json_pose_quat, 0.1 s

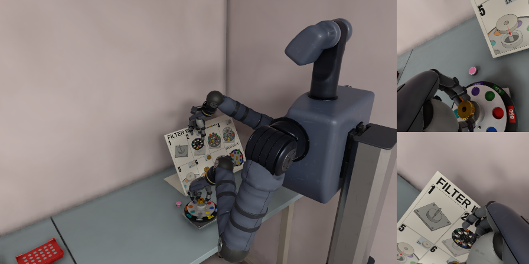R 630 -81 267, -1 0 -100, 100 -8 -1, 40, tips 15 9 124, 15 84 125, 7 43 74, -10 40 66, -22 39 59. L 449 90 89, 0 -1 -100, -95 -32 0, 26, tips 15 -27 124, 24 -67 125, 6 -68 125, -10 -40 66, -21 -39 59. Camera -285 844 891, 63 -65 -42, -72 -69 -3
{"right": {"position": [0.630, -0.081, 0.267], "rotation": [0.002, -0.736, -0.677, 0.002], "gripper": 0.040, "thumb": [0.015, 0.009, 0.124], "index": [0.015, 0.084, 0.125], "middle": [0.007, 0.043, 0.074], "ring": [-0.010, 0.040, 0.066], "little": [-0.022, 0.039, 0.059]}, "left": {"position": [0.449, 0.090, 0.089], "rotation": [0.005, 0.811, -0.585, 0.004], "gripper": 0.026, "thumb": [0.015, -0.027, 0.124], "index": [0.024, -0.067, 0.125], "middle": [0.006, -0.068, 0.125], "ring": [-0.010, -0.040, 0.066], "little": [-0.021, -0.039, 0.059]}}

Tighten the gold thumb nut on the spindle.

{"right": {"position": [0.630, -0.080, 0.267], "thumb": [0.015, 0.010, 0.124], "middle": [0.007, 0.044, 0.074], "little": [-0.021, 0.039, 0.059]}, "left": {"position": [0.449, 0.090, 0.088], "rotation": [-0.003, 0.840, -0.543, -0.001], "gripper": 0.024, "index": [0.023, -0.067, 0.125], "middle": [0.006, -0.064, 0.125], "ring": [-0.009, -0.040, 0.066], "little": [-0.021, -0.040, 0.059]}}
